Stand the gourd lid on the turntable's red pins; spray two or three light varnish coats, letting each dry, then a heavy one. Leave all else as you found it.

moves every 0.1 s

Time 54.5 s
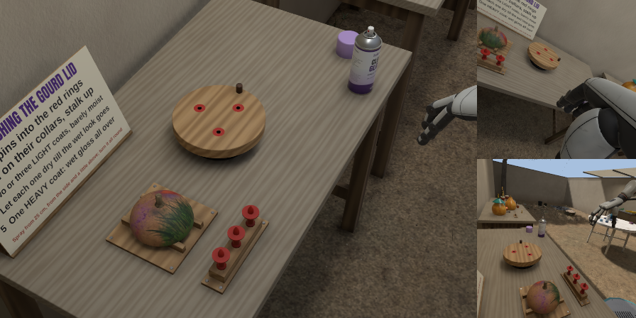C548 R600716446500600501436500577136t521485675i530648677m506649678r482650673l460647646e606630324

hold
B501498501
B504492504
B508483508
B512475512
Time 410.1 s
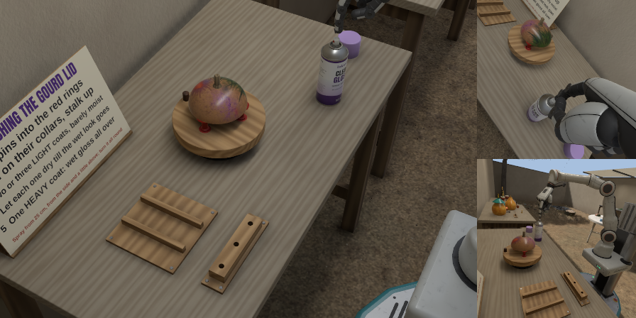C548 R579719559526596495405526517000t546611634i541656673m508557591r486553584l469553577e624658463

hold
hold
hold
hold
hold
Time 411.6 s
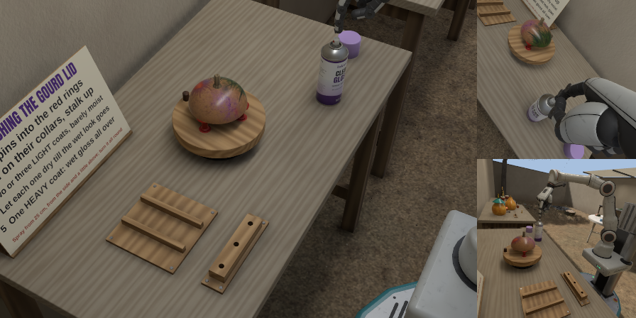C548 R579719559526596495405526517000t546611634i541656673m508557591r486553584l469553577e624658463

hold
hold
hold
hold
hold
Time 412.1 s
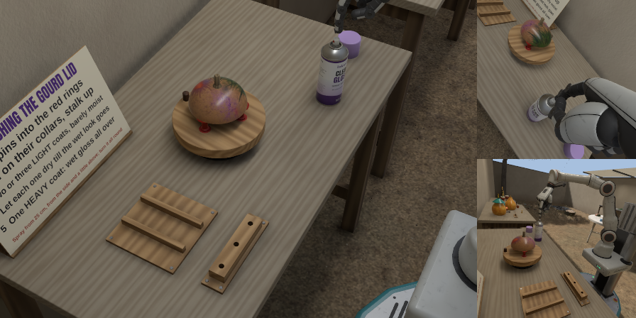C548 R579719559526596495405526517000t546611634i541656673m508557591r486553584l469553577e624658463

hold
hold
hold
hold
hold
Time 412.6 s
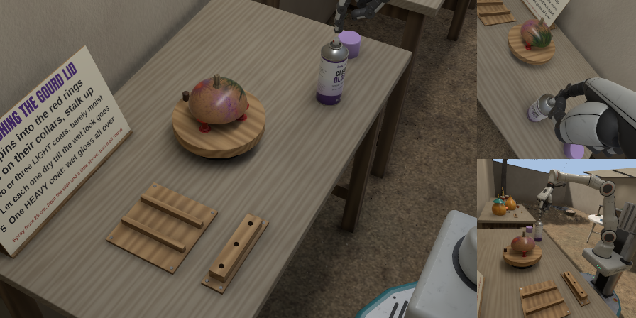C548 R579719559526596495405526517000t546611634i541656673m508557591r486553584l469553577e624658463

hold
hold
hold
hold
hold
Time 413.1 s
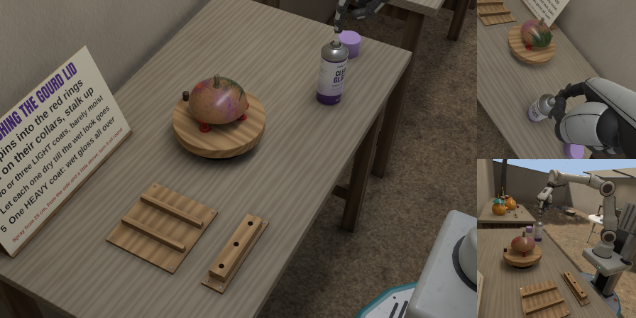C548 R579719559526596495405526517000t546611634i541656673m508557591r486553584l469553577e624658463

hold
hold
hold
hold
hold
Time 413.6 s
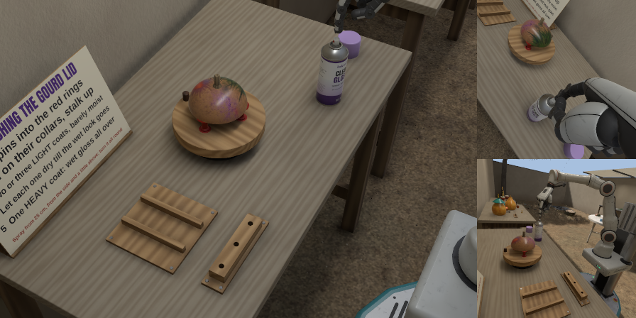C548 R579719559526596495405526517000t546611634i541656673m508557591r486553584l469553577e624658463

hold
hold
hold
hold
hold
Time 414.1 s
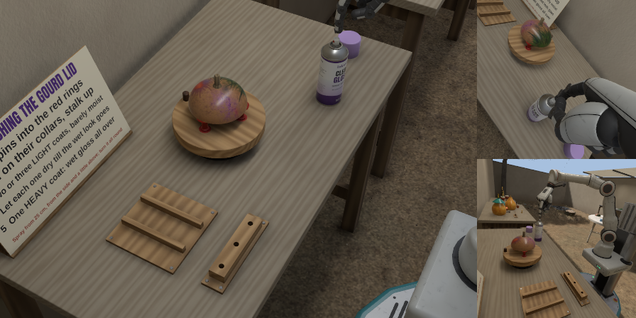C548 R579719559526596495405526517000t546611634i541656673m508557591r486553584l469553577e624658463

hold
hold
hold
hold
hold
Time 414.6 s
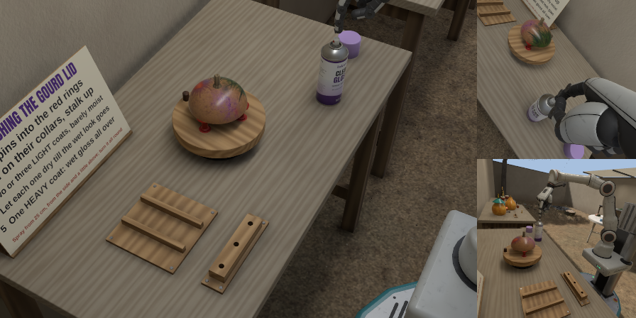C548 R579719559526596495405526517000t546611634i541656673m508557591r486553584l469553577e624658463

hold
hold
hold
hold
hold
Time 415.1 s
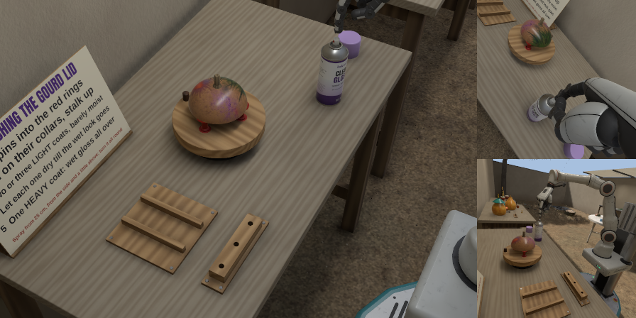C548 R579719559526596495405526517000t546611634i541656673m508557591r486553584l469553577e624658463

hold
hold
hold
hold
hold
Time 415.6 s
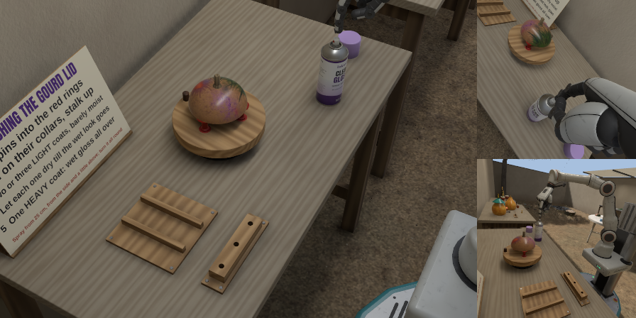C548 R579719559526596495405526517000t546611634i541656673m508557591r486553584l469553577e624658463

hold
hold
hold
hold
hold
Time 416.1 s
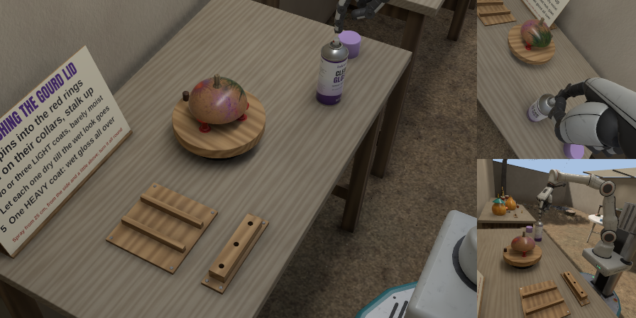C548 R579719559526596495405526517000t546611634i541656673m508557591r486553584l469553577e624658463

hold
hold
hold
hold
hold
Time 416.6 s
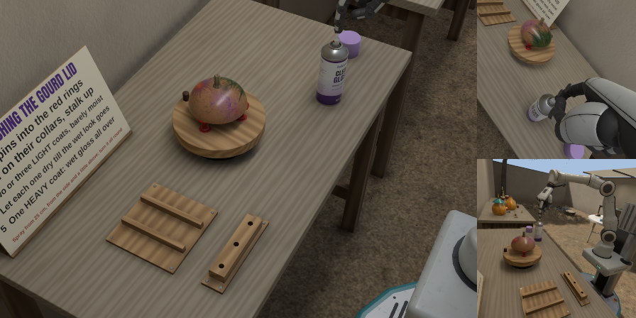C548 R579719559526596495405526517000t546611634i541656673m508557591r486553584l469553577e624658463

hold
hold
hold
hold
hold
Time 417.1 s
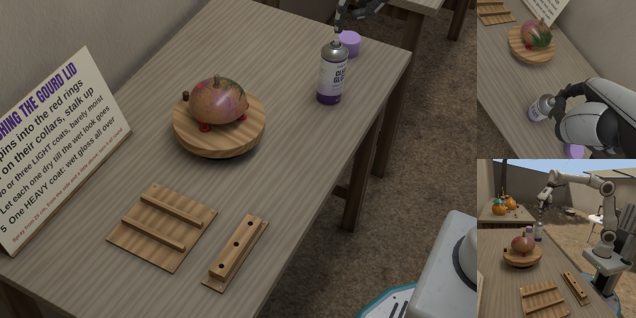C548 R579719559526596495405526517000t546611634i541656673m508557591r486553584l469553577e624658463

hold
hold
hold
hold
hold
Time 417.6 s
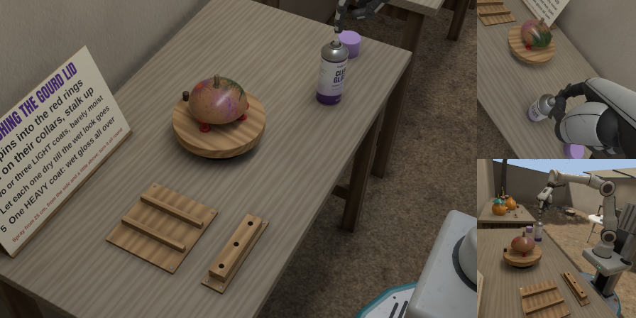C548 R579719559526596495405526517000t546611634i541656673m508557591r486553584l469553577e624658463

hold
hold
hold
hold
hold
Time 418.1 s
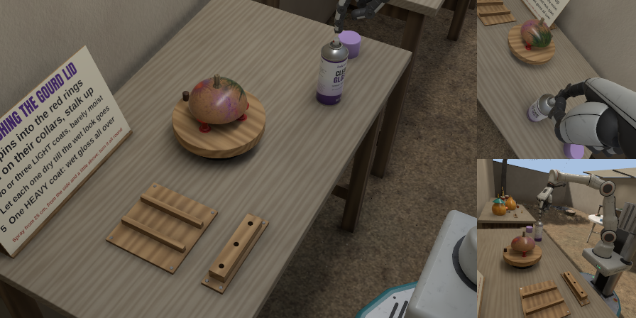C548 R579719559526596495405526517000t546611634i541656673m508557591r486553584l469553577e624658463

hold
hold
hold
hold
hold
